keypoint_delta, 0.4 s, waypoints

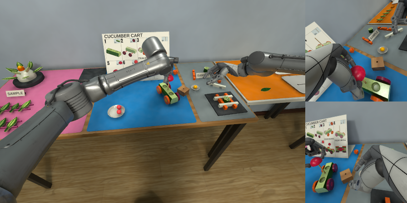R 282 419 583, -70 71 -6, -9 0 100, 17, tips 15 28 134, 17 74 135, 7 47 81, -11 44 71. L 88 427 604, 15 99 -3, -35 3 -94, 27, tips 15 -20 123, 17 -78 124, 7 -48 70, -11 -45 62. Base. Camera 556, 0 71 71, 100 0 0

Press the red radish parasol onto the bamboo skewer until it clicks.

R500500500500500504500500495t500500500i500500500r500500500 L500503500505500513494501485t501496499i501504499m500500500r500500501 B500500500
